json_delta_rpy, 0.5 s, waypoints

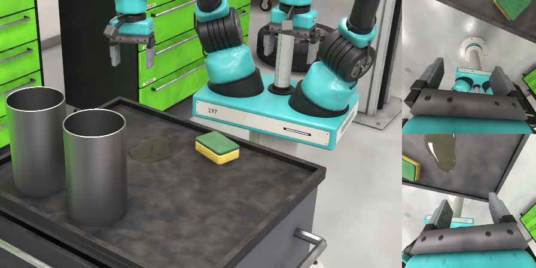R 609 -175 1112, 7 6 -100, 25 -97 -4, 75. L 497 184 1168, 0 0 -100, 0 -100 0, 94. Camera 1879 620 1711, -80 -38 -47, -44 90 3

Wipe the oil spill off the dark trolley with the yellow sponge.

{"right": {"position": {"x": 7.6, "y": 141.8, "z": -54.2}, "rotation": {"roll": 3.5, "pitch": -11.0, "yaw": 30.3}}, "left": {"position": {"x": 0.0, "y": 0.1, "z": 0.0}}}
